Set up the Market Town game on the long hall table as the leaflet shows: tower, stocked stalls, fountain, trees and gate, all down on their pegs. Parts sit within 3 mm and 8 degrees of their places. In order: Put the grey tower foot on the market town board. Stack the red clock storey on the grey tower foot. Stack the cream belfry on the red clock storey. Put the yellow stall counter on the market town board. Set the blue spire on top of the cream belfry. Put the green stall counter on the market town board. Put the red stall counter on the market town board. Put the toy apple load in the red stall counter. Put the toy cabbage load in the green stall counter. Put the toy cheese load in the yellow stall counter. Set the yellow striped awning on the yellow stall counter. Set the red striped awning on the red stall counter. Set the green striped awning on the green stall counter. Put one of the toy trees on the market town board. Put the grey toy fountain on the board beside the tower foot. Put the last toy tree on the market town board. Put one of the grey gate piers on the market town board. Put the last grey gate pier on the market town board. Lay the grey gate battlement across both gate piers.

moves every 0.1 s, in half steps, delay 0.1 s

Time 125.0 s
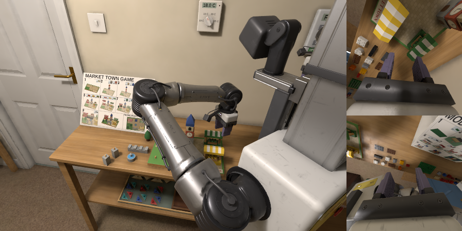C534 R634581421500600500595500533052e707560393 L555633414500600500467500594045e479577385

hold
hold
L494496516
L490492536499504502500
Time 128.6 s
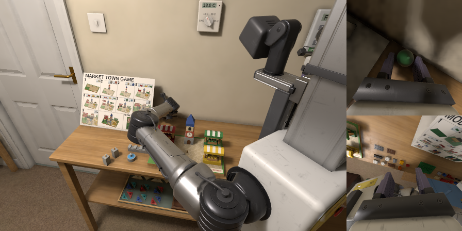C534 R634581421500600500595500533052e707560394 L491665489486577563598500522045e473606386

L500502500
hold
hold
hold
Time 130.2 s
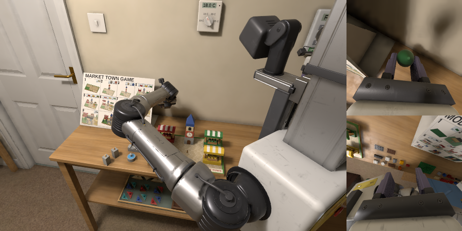C534 R634581421500600500595500533052e707560394 L490637478490577564599500515035e462589375

L485468388498516499500
L483488384498516499500
L486502381498516499500
L486514381498516499500
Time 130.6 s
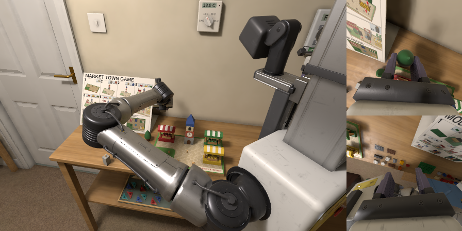C534 R634581421500600500595500533052e707560394 L487629458496576565600500505035e448583355

L485522382500516500500
L485532385499516502500e460518393
L487540386497516500500e469524395
L487548389498514499500e474534394
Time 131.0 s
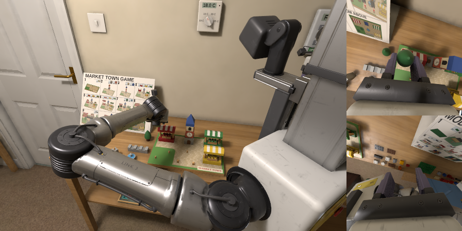C534 R634581421500600500595500533052e707560394 L484633429505576564600500492035e438586332

L487558395498510499500e479544395
L488568409500508500500e489544412
L491572427
L495562456
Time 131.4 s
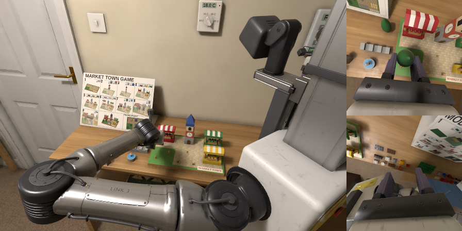C534 R634581421500600500595500533052e707560394 L481645407510576564599500484035e433594310

L499548483498502499500
L498528499
hold
hold
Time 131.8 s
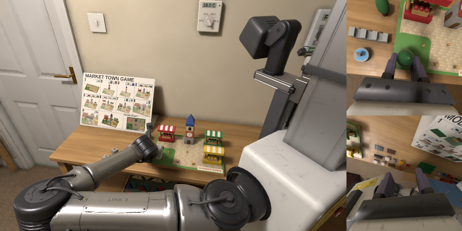C534 R634580421500600500595500533052e707560393 L481655402511577563598500483035e433600305

hold
L500488500
L500480500497500500500
L498482499482498503500
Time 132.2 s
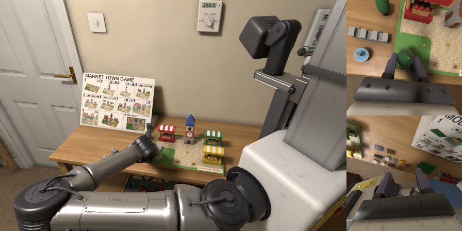C534 R634581421500600500595500533052e707560394 L480654402511577563598500483035e433599305

L500492497466498506500
L500506497471500504500
L500516497483502501500
L500514497
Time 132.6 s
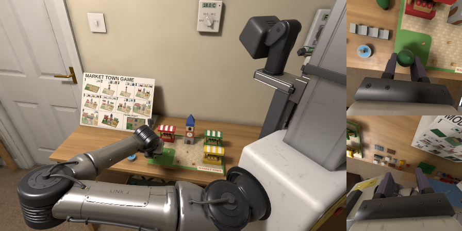C534 R634580422500600500595500533052e707560393 L480652401509587549599499483035e433594311

L500506500
hold
hold
L500506500
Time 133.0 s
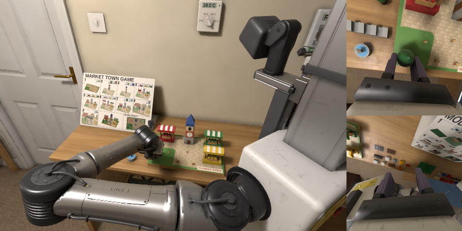C534 R634580421500600500595500533052e707560394 L480654401509588547598499483035e433594312

L500512500
L500518500
L500518500e500502506
L500516500e500500506
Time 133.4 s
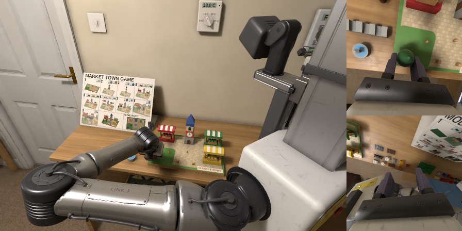C534 R634581421500600500595500533052e707560394 L480657401509588547598499483035e433596313

L501520498
L501524498
hold
L501522498494498500500
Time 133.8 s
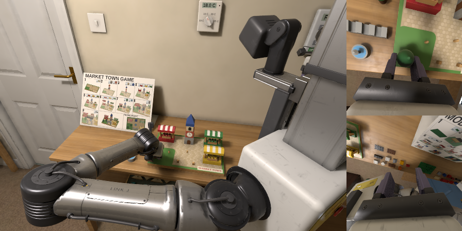C534 R634581421500600500595500533052e707560394 L480657401510587549598499482035e433595312

hold
hold
L501508498
L500494497
L500476497
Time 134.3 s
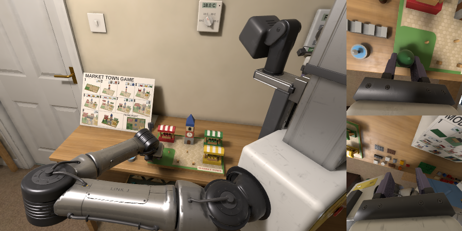C534 R634581422500600500595500533052e707560394 L480657401509587548599499483035e433596313

L500462500
L500482500
L500512500
L501518498
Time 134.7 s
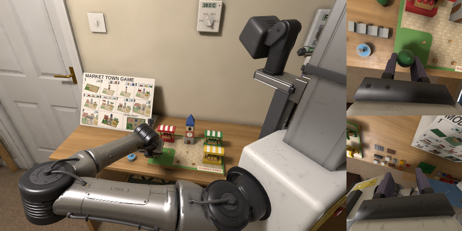C534 R634580421500600500595500533052e707560394 L480652401509588547599499483035e433593312

hold
hold
hold
hold
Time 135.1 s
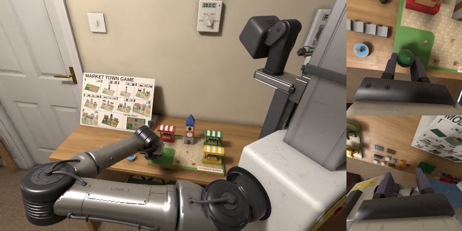C534 R634580421500600500595500533052e707560394 L480655401509588547599499483035e433594312

L499506502
L499512502501500498500
L502518501
L500520500
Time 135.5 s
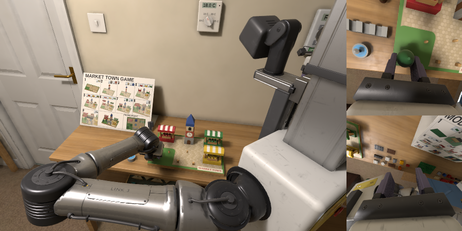C534 R634580421500600500595500533052e707560394 L480656401510588547599498483035e433595313

L500518500
L500520497
L500522497
L500524497
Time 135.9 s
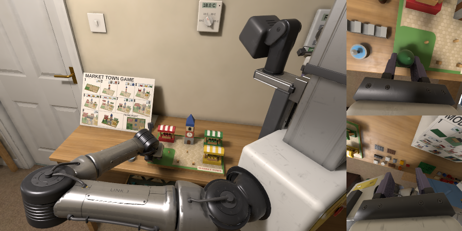C534 R634581421500600500595500533052e707560394 L480657401510587549598498483035e433596312

hold
hold
hold
L501508498
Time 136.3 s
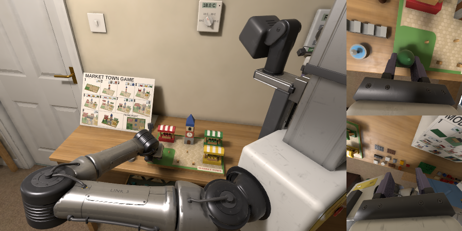C534 R634581421500600500595500533052e707560394 L480658401510586549598498483035e433597312

L500494500e502486510
L500476500e503478505
L500462500
L500482500
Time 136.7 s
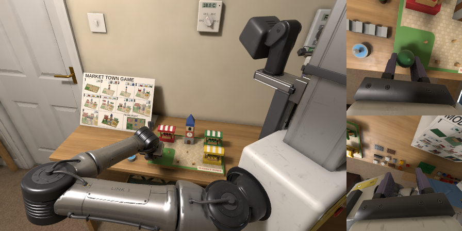C534 R634581421500600500595500533052e707560393 L480655401510588547599498483035e433594313

L500510500
L500516500
L500506500
hold
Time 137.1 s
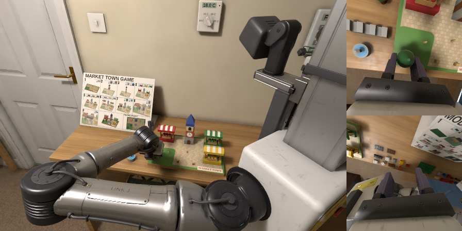C534 R634580421500600500595500533052e707560393 L480655401510588547599498483035e433594312

hold
L500506500
L502514501
L502518501
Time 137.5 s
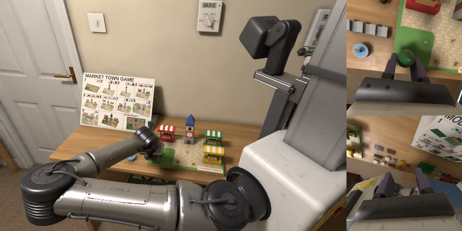C534 R634580421500600500595500533052e707560393 L480655401510588547599498483035e433594313

L500520500
L498518499
L498520499
L498522499
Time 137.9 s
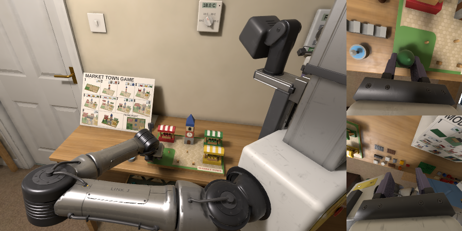C534 R634580421500600500595500533052e707560394 L481658401510587549598498483035e433596313

L498524499
hold
hold
hold
L500508497
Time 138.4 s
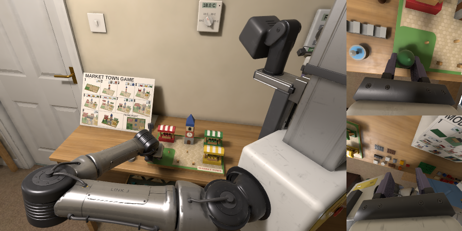C534 R634581421500600500595500533052e707560394 L481658402511586549598498482035e433596312

L500494497
L500476497
L498462499499500502500
L499482502
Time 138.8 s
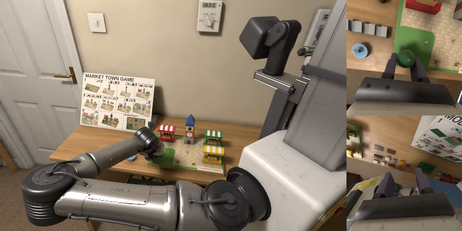C534 R634581421500600500595500533052e707560393 L480655401510588547599498483035e433595313

L502510501
L502516501
L500508500
hold
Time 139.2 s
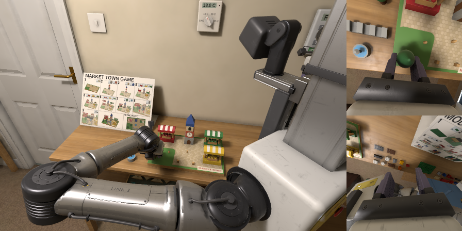C534 R634580421500600500595500533052e707560393 L481655401509588547599499483035e433595313

hold
L500502500510500498500e501502490
L500504503518500497500
L500508503521500497500
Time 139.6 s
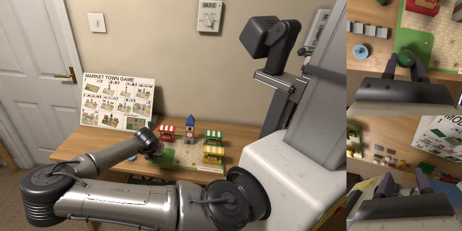C534 R634580421500600500595500533052e707560393 L480656402510585551599499483035e433595312

L500510503520500498500
L502506501513500498500
L500502500
hold
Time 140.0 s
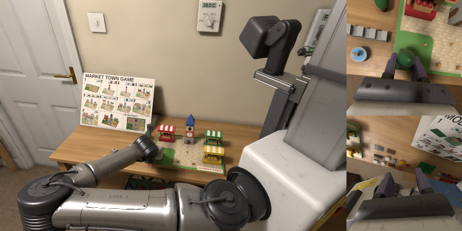C534 R634580421500600500595500533052e707560394 L481657402511579560599499483035e433599308

hold
L500504500
L497506500
L497510500
L500514500
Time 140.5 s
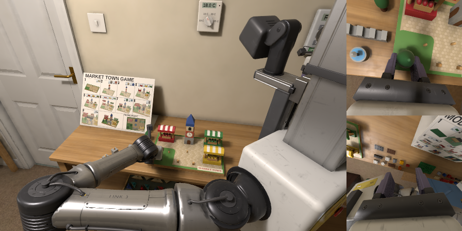C534 R634580421500600500595500533052e707560394 L481658402511579560599499483035e433599308

L500514500
L500512500
L500508500
L500506500
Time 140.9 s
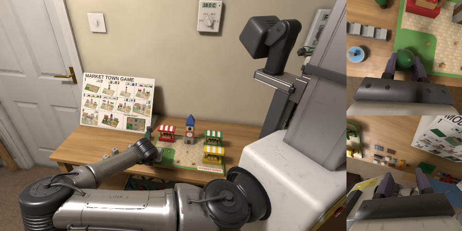C534 R634580421500600500595500533052e707560394 L480661402511579560599499483035e433601308

hold
hold
L500500500500500500513
hold
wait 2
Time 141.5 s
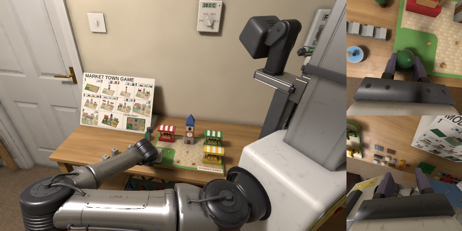C534 R634581421500600500595500533052e707560394 L480661402511579560599499483035e433601308

hold
hold
L500498500
L500486500
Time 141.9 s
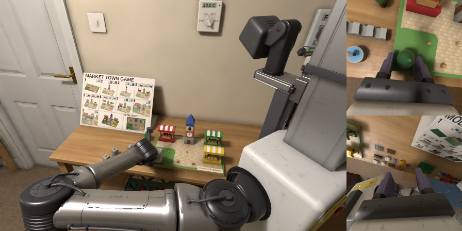C534 R634581421500600500595500533052e707560394 L480661402511579560599499483048e433601308

L500468500500498500513
L496442502499498502500
L487428502493496502500
L462434507476486503500e505448512
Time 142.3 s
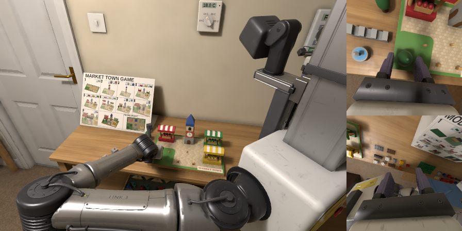C534 R634581421500600500595500533052e707560394 L480654402511579560599499484051e433598307

L436456511458476503500e509440536
L419482515446468504500e509452555
L413510513441466502500e510470569
L417536511442466498500e510486577
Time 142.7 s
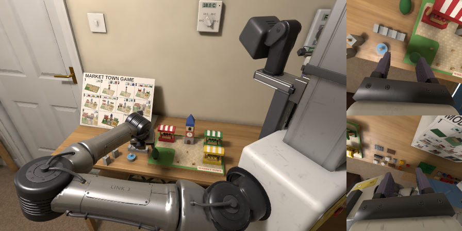C534 R634581421500600500595500533052e707560393 L468644404501592538600499500061e434588313

L428550510447470494500e510500574
L452554507464480496500e507510553
L475548502483490499500
L490528499
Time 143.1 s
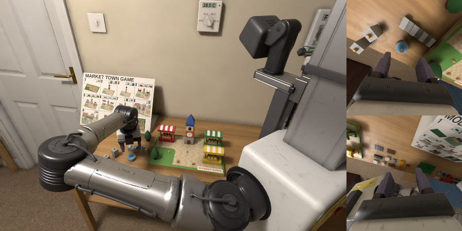C534 R634580421500600500595500533052e707560394 L454652406500600504598499519061e436587327

hold
hold
hold
L500514500
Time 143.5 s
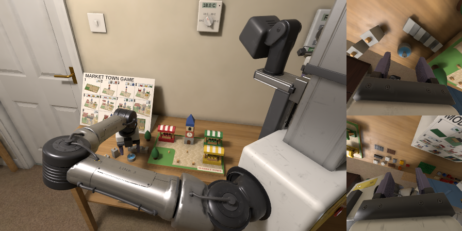C534 R634580421500600500595500533052e707560394 L452657406500600500598500522061e436588329

L500530503
L502540501
L502544501500500500490
L500538500
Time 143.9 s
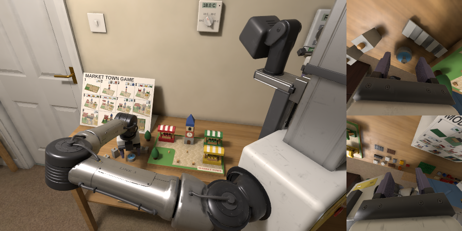C534 R634580421500600500595500533052e707560394 L452663406500600500598500522061e436591330

L500528500500500500471
L500516500
L500508500
hold
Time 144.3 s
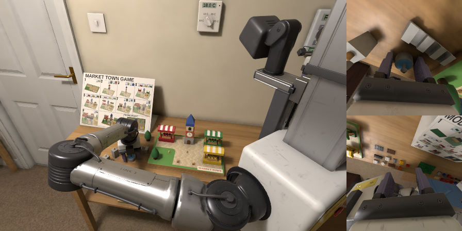C534 R634581421500600500595500533052e707560394 L452668406500600500598500522047e436594331

hold
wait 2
L498500499500500500492
hold
L500500500
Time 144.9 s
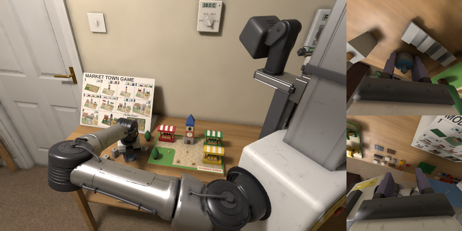C534 R634581421500600500595500533052e707560394 L452669406500600500598500522039e436594331

hold
L500492500
L500476500
L507450501500496500500e502472494
L519424503500488500500e505460497
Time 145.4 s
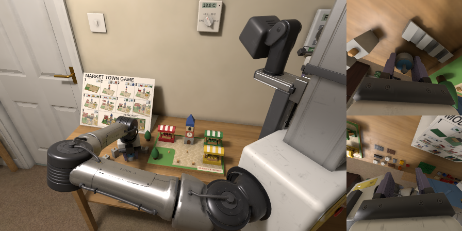C534 R634581421500600500595500533052e707560394 L452665406500600500597500522039e436593331

L543412505500474500500e509454502
L573416507498458499500e514452514
L600432509498444499500e521452534
L614452511500436500500
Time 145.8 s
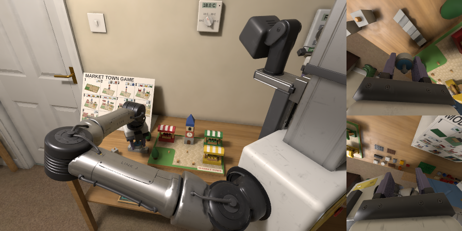C534 R634581421500600500595500533052e707560394 L464647408500600500589500545039e438583331

L622472511500434500500
L627490511498432499500
L627506511498432499500e545470577
L626522513501432498500e552474584
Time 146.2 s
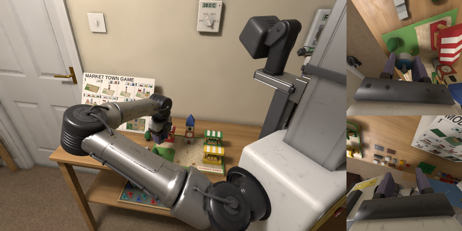C534 R634581421500600500595500533052e707560394 L490642410500600500557501582039e444576343

L617538510501440498500e555486584
L604554510501454498500
L577560508501470498500
L544556504500484500500
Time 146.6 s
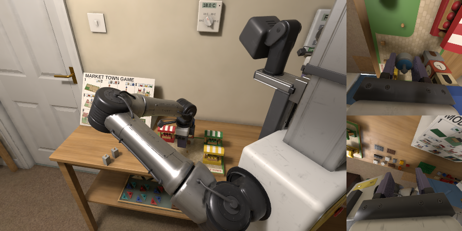C534 R634581421500600500595500533052e707560394 L514651412500600500521500598039e456572361

L517540501
hold
L500504500
hold
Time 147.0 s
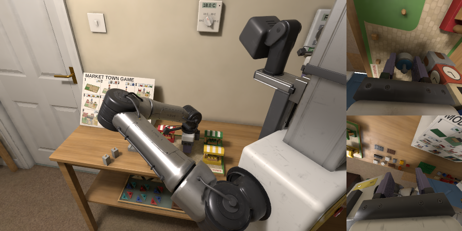C534 R634580421500600500595500533052e707560394 L518658413499600500517500599039e459577368

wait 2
L500506500
L500514500
L500518500
L500520500
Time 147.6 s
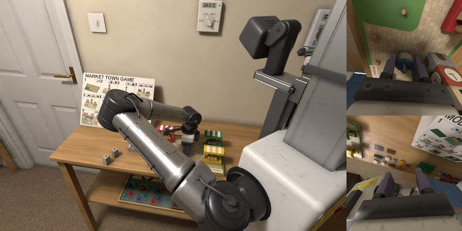C534 R634581421500600500595500533052e707560394 L518660413499600500517500599039e459577369

L500516500
L500514500
L500508500
L500506500
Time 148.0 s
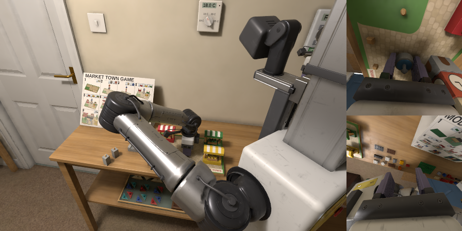C534 R634581421500600500595500533052e707560394 L518663413499600500517500599039e459580370

hold
hold
L500500500
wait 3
L502500501500500500512
hold
L500500500
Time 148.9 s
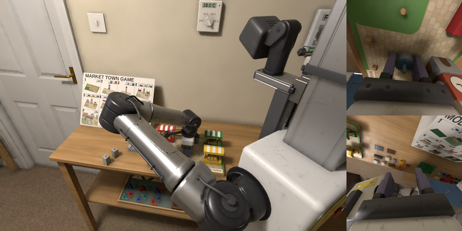C534 R634581421500600500595500533052e707560394 L518664413499600500517500599039e460580370

hold
hold
hold
L500494500
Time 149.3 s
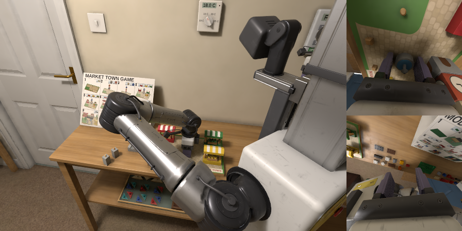C534 R634581421500600500595500533052e707560394 L518664413499600500517500599051e460580370

L500482500
L496466499500500500505
L484448497500498500500
L465436494500496500500
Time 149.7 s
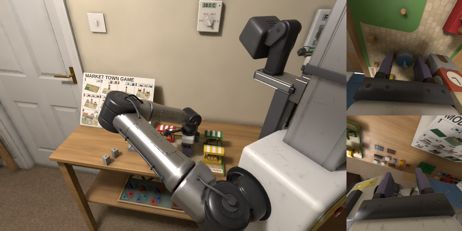C534 R634580421500600500595500533052e707560393 L518660413500600500517500599051e459578368

R499500502 L433436493500490500500
L406444496500484500500e457476424
R500500500 L393454506500480500500e460486427
L391464520498478499500e469498444
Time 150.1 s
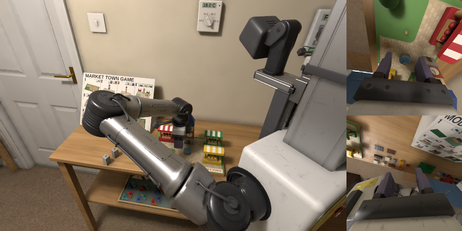C534 R634581422500600500595500533052e707560394 L505647412500600500510500600056e452572356

L395474540498476499500e481506470
L401484558500474500500e494510498
L412498575500474503500e508516525
L427512585500478503500e516524545
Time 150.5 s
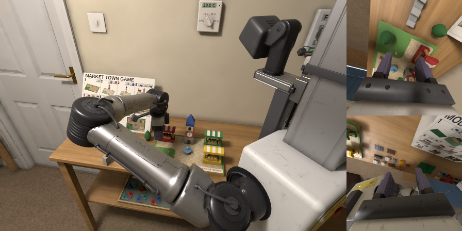C534 R634580422500600500595500533052e707560394 L482640419501600500492500600056e447573348

L445526590502484501500e523534562
L461538577502488501500e525534558
L479544550
L492536525
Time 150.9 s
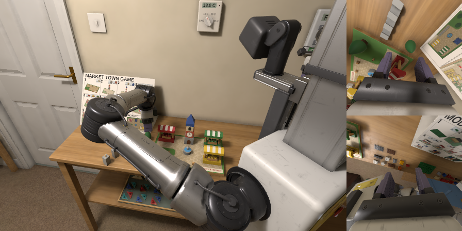C534 R634580422500600500595500533052e707560394 L469645437500600500479500598056e451579359

L501520508
hold
hold
hold
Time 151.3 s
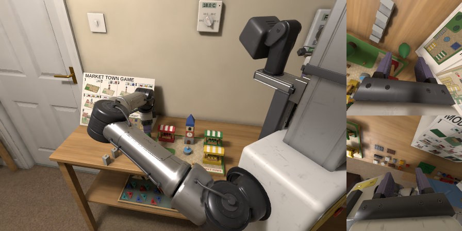C534 R634580422500600500595500533052e707560394 L468650440500600500478500598056e453582362

L502510501
L504522501
L503538500
L503546500
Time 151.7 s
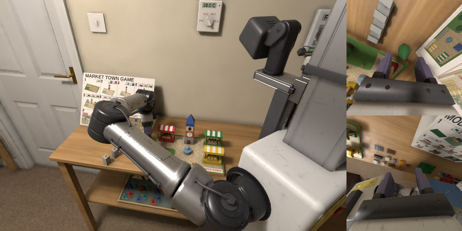C534 R634580422500600500595500533052e707560394 L468653440500600500478500598056e453583363

L500550500
L500546500500500500490
L500536500
L500524500500500500472
